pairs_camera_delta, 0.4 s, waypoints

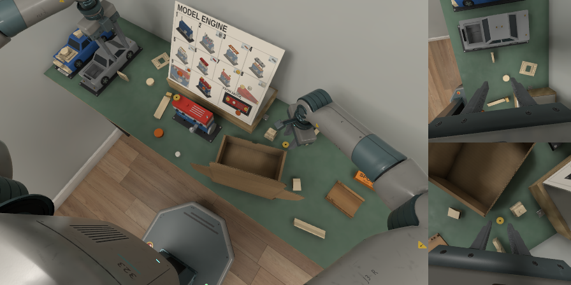R 283 -9 827, 7 34 94, -16 -92 35, 44. L -369 -354 859, 7 35 94, 56 -79 25, 64. Base. Camera 1698, -7 -35 -94

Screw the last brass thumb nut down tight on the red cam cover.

R: position x=+3 y=+17 z=+48 rotation rx=-0.2 ry=-0.1 rz=+0.0 | L: position x=+0 y=+0 z=+0 rotation rx=+0.0 ry=-0.1 rz=+0.0 | base forward=+0 left=+0 turn_left=+0.0
